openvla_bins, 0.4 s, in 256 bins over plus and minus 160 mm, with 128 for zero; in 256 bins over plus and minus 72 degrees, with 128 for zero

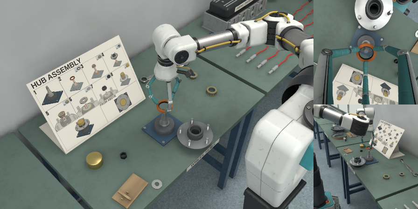R 32 -2 1255, 0 70 72, -73 49 -48, 47, tips 0 -27 197, 26 16 199, -28 15 199. Base. Camera 1043, 0 -70 -72

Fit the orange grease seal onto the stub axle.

128 148 149 128 128 128 47 128 128 128 128 128 128 128 128 128 128 128 128
